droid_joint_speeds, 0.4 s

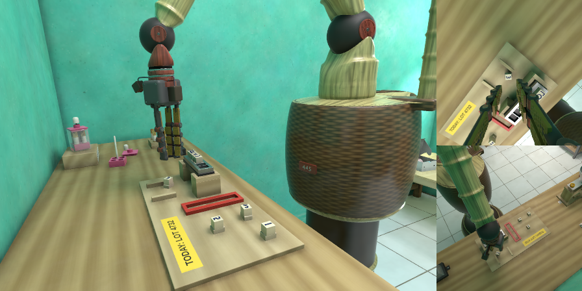R joints 17 22 30 94 0 34 -138, 563 -159 115, -1 0 -100, -86 -51 0, 34. Torso joints 270. Camera 811 464 295, -52 -81 -26, -83 55 -4

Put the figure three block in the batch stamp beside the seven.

[0.00, 0.17, 0.08, -0.08, 0.01, -0.17, -0.03, 0.74, 0.000]
